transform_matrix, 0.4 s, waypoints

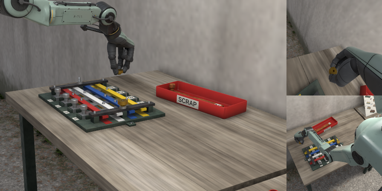R 764 80 55, 0 0 -100, 93 37 0, 22, tips 18 35 148, 31 76 150, 7 76 149, -13 52 67. Base. Camera -262 -1365 501, 59 75 -30, 78 -62 1
matrix: -0.368 0.930 0.002 0.764 0.930 0.368 0.001 0.080 0.000 0.002 -1.000 0.055; gripper: 0.022; thumb: 0.018 0.035 0.148; index: 0.031 0.076 0.150; middle: 0.007 0.076 0.149; ring: -0.013 0.052 0.067
base: 0.000 0.000 0.000

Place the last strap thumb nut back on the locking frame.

matrix: -0.716 0.698 0.002 0.683 0.698 0.716 0.000 0.075 -0.001 0.002 -1.000 0.072; gripper: 0.007; thumb: 0.020 0.057 0.141; index: 0.029 0.065 0.146; middle: 0.007 0.065 0.145
base: 0.000 0.000 0.001
